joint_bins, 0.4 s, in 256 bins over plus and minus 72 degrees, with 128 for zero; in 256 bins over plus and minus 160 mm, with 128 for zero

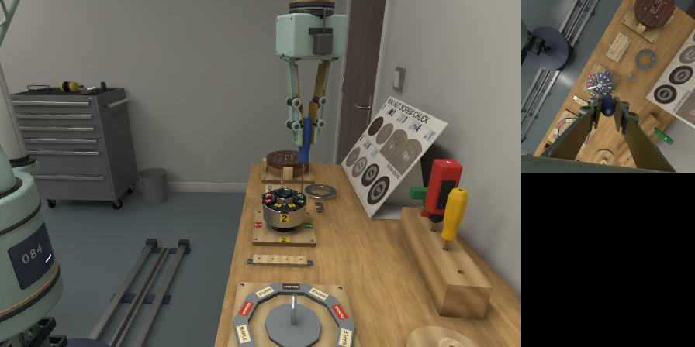R joints -5 30 97 0 53 -109, 797 68 241, 0 0 -100, 91 41 0, 25. Torso joints 153. Camera 731 -645 432, -4 93 -38, 100 5 0

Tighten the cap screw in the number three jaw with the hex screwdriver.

128 128 128 128 127 68 0 128
